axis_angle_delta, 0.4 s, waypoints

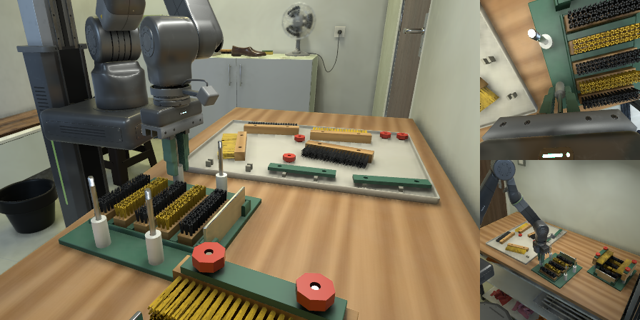R 396 -294 53, 0 0 -100, -24 -97 0, 19. Base. Camera 693 -799 301, -30 88 -38, 95 32 -1

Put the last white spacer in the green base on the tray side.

position: 0.0 0.0 -0.2; rotation: -0.67 -0.71 0.20 0.1; gripper: 3.0
